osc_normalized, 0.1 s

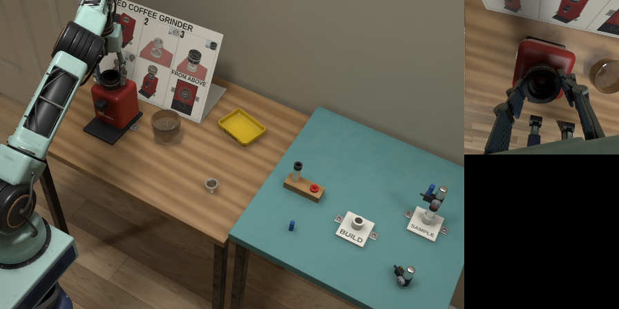R 636 213 963, 0 0 -100, 48 -88 1, 58. Base. Camera -372 -720 2177, 58 29 -76, 49 -87 4

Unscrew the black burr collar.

[0.000, 0.000, 0.000, 0.000, 0.000, 0.000, 0.29, 0.000, 0.000, 0.000]
